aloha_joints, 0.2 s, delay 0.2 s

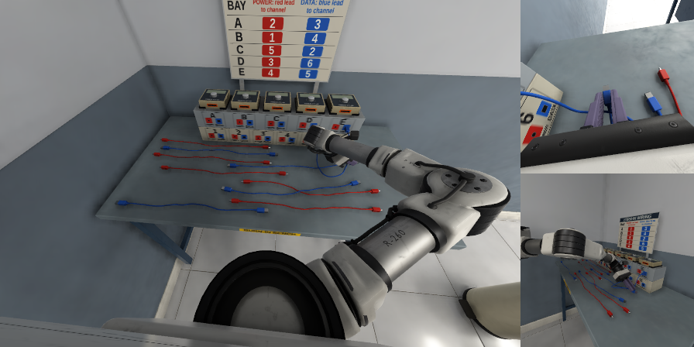R joints 64 101 -108 102 -131 97 119, 762 -315 48, 16 -80 -59, -98 -20 1, 14. Torso joints 607. Base. Head 5 50. Camera 247 7 545, 64 6 -76, 9 -100 0
[1.113, 1.755, -1.879, 1.773, -2.287, 1.688, 2.081, 0.13, 0.607, 0.000, 0.000, 0.000, 0.088, 0.871]

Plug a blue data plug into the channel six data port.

[1.251, 1.857, -1.791, 1.942, -2.300, 1.506, 1.896, 0.00, 0.607, 0.000, 0.000, 0.000, 0.087, 0.871]
